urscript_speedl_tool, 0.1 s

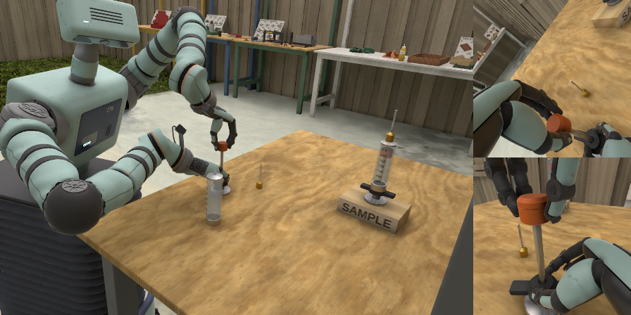R -21 439 870, 37 69 62, 86 0 -51, 13, tips 16 21 104, 16 56 106, 5 38 53. L -19 343 875, 0 100 0, -76 0 -65, 22, tips 13 -22 105, 20 -56 105, 6 -57 106. Base. Camera 480, 2 39 92, 100 -5 0

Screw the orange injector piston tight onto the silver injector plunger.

speedl(in_tool([0.000, 0.000, 0.000, 0.00, 0.00, 0.00]), a=5) # right
rq_move(255) # right
set_thumb([0.000, 0.000, 0.000]) # right
set_index([0.000, 0.000, 0.000]) # right
set_middle([0.000, 0.000, 0.000]) # right
speedl(in_tool([-0.003, -0.008, -0.002, 0.04, 0.00, 2.17]), a=5) # left
rq_move(198) # left
set_thumb([0.012, -0.033, -0.008]) # left
set_index([-0.009, -0.033, 0.001]) # left
set_middle([-0.002, 0.041, -0.008]) # left
set_base([0.000, 0.000, 0.00])
